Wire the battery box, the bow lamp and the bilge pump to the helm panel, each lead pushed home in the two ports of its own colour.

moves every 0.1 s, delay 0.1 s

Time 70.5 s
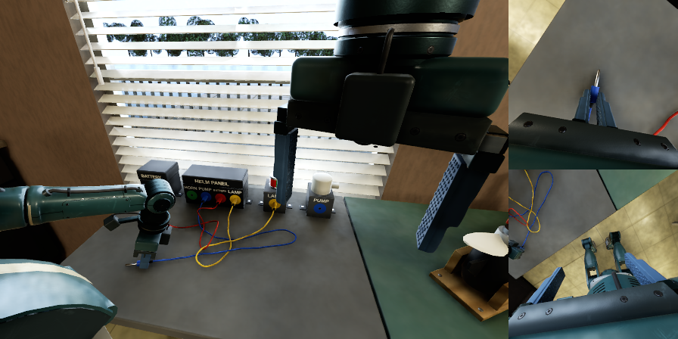C528 R520534288500600500587500451110e583492250 L428621346466594495485500599013e388548304

L516469495499514500500
L529476492500517500500
L541487490500518500500
L549494488500519500500
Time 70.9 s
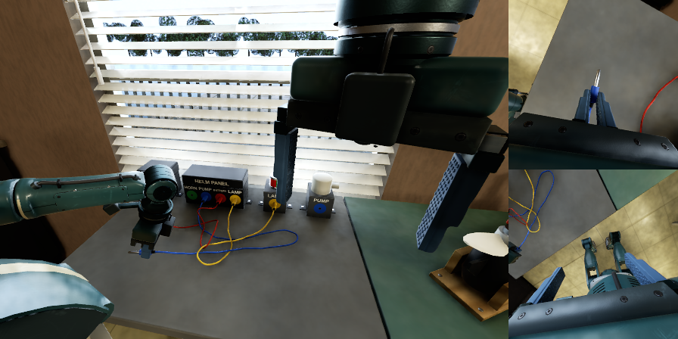C528 R520534288500600500587500451110e583492250 L437611343466594503506500600013e391549308

L552497488500519500500
L553498488500519500500e531511531
L552498489500519500500
L551498493500519500500
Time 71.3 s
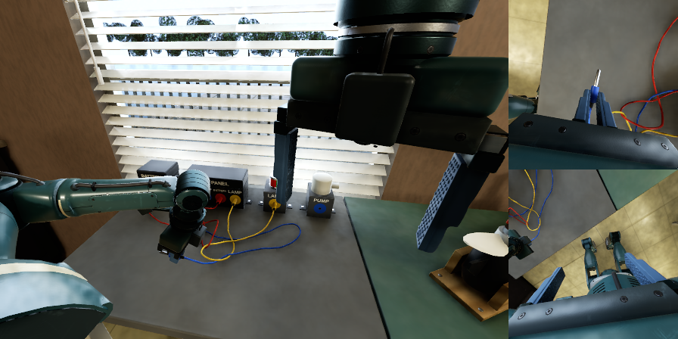C528 R520534288500600500587500451110e583492250 L459609338468594512533499594013e404554320

L551500497499519500500
L551500502499520500500
L550501506500520500500
L548501510500519500500e541496518
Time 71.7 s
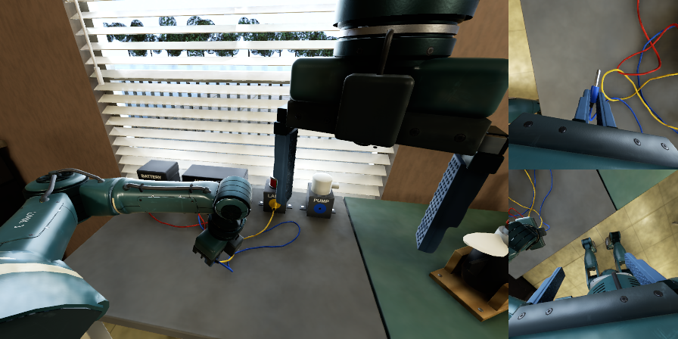C528 R520534288500600500587500451110e583492250 L480609337472594520559501581013e422558330

L548501513500519499500e540491515
L548501517500519499500e537491512
L547503520500519499500
L547503524501519500500
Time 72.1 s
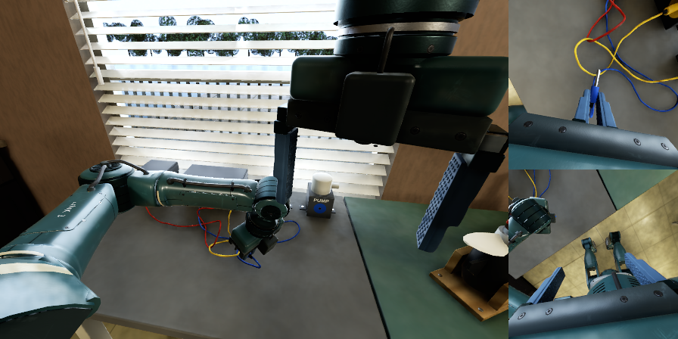C528 R520534288500600500587500451110e583492250 L500609343479594526579501562013e439555336

L546503526501519500500
L546503527500519499500
L546504529500520499500
L546504529500520499500e533496500
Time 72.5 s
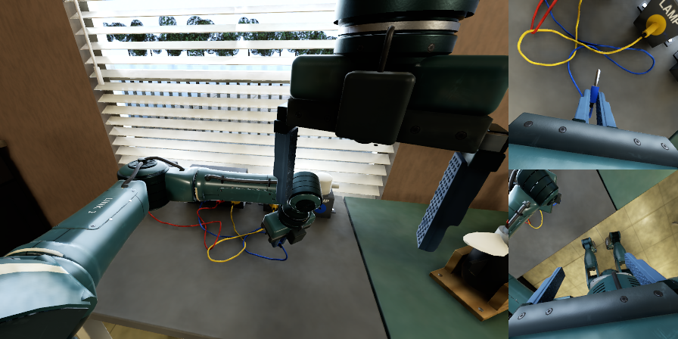C528 R520534288500600500587500451110e583492250 L517611352485594531591501541013e450556337

L546504529501520499500e533502497
L546503529501519499500e535504495
L545505529500519500500
L539505529500519500500
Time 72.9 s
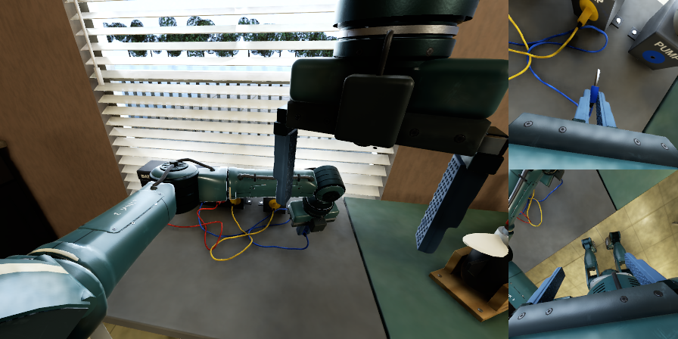C528 R520535288500600500587500451110e583492250 L539613366496594534599500511013e469557335

L532505527500519499500
L522505523501516499500
L514505517501512499500
L506503509500507499500
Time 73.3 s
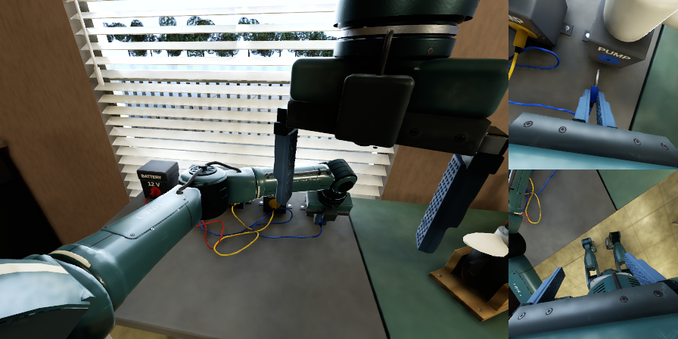C528 R520534288500600500587500451110e583492250 L551615376504594534599501486013e478557332

hold
L500500501
hold
L500500500
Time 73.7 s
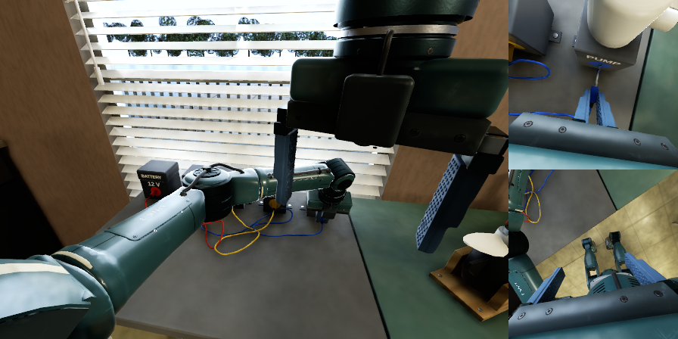C528 R520534288500600500587500451110e583492250 L552615377507594534598500482013e478557332

hold
L500500502
L501501504
L502500505
L502500505
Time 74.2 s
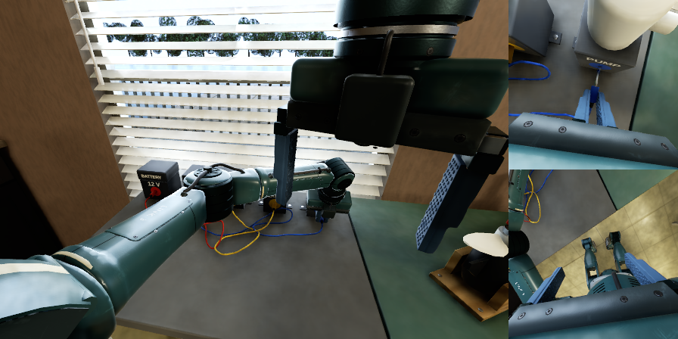C528 R520534288500600500587500451110e583492250 L553616378507594534598500482013e480557332

L501499506
L501500505
L501500506
L501499506
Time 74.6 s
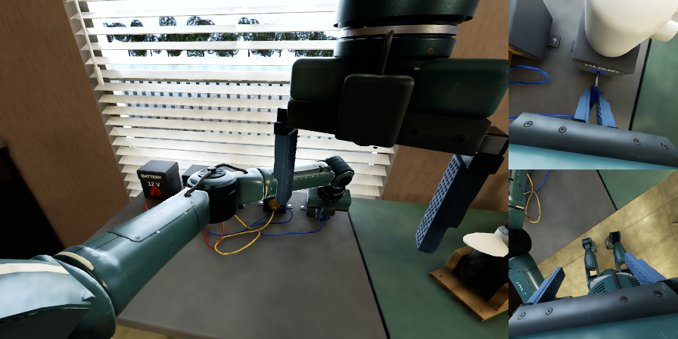C528 R520534288500600500587500451110e583492250 L553616381506594533598500482013e481557331

L501499505501500500500
L501499505
L501499507
L501499508
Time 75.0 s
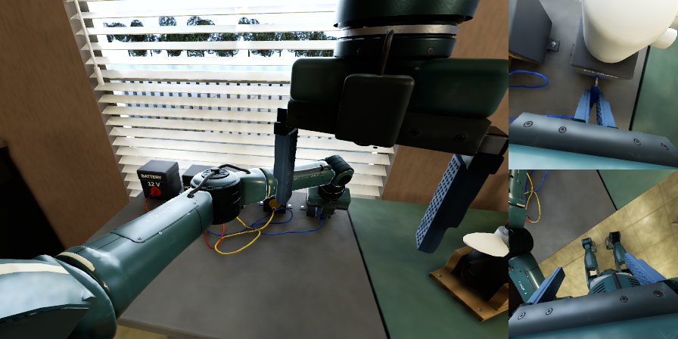C528 R520534288500600500587500451110e583492250 L553616382506594533598500482013e483557331

L501499508
L500499508
L500499508502500499500
L500499510
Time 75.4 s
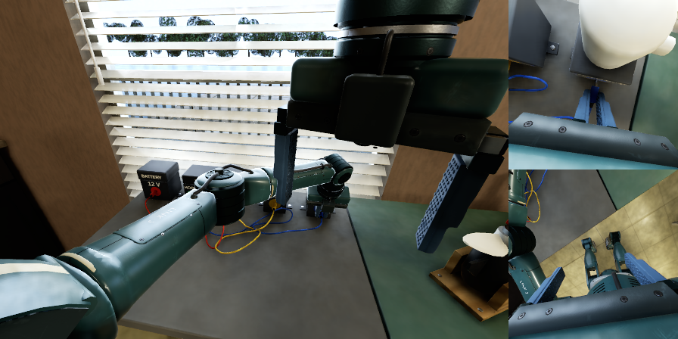C528 R520534288500600500587500451110e583492250 L554616384506594533598500482013e485557330

L500499511
L500499513503500500500
L500499514
L500499513
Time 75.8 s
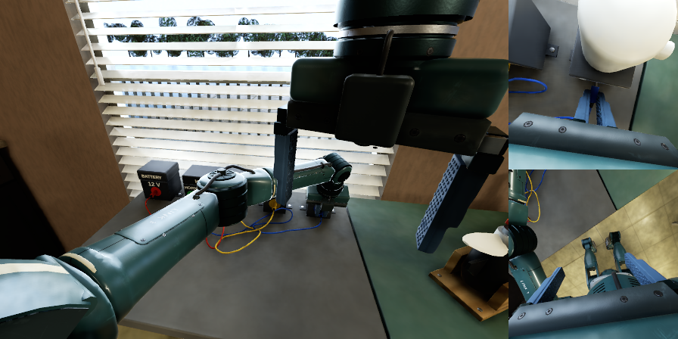C528 R520534288500600500587500451110e583492250 L554616386506594533598500481013e487557329

L500498513503499499500
L500498513504499499500
L499498512
hold
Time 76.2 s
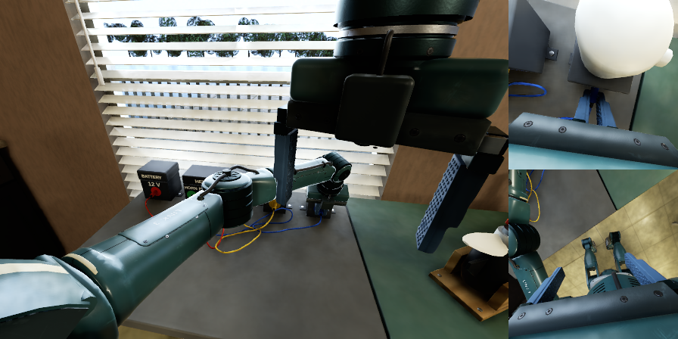C528 R520534288500600500587500451110e583492250 L554616387506594533598500482013e488557328

hold
L500499506502500499500
L500499500500500500500
L500500499
hold
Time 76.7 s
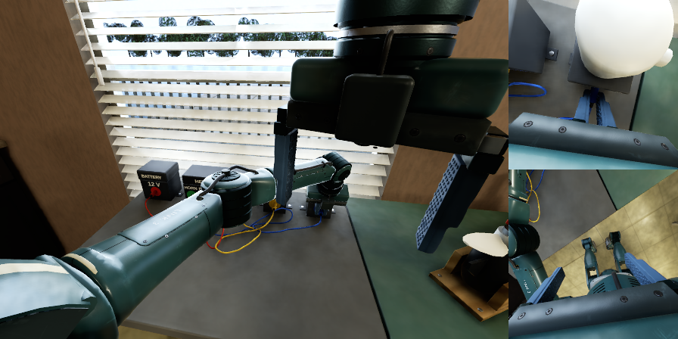C528 R520534288500600500587500451110e583492250 L554616386506594533598500482013e487557328

hold
hold
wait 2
L500500499500500500519
hold
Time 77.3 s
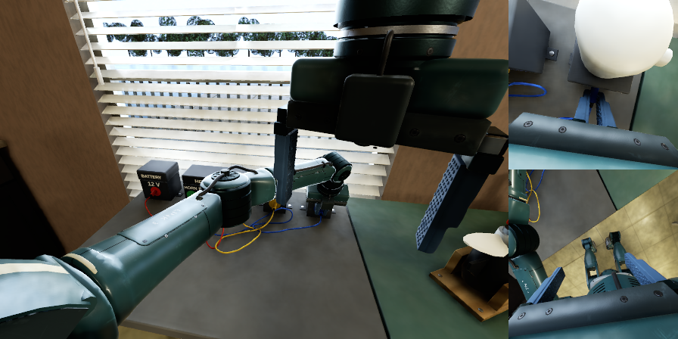C528 R520534288500600500587500451110e583492250 L554616387506594533598500482013e487557328

hold
L500500500
hold
hold
hold
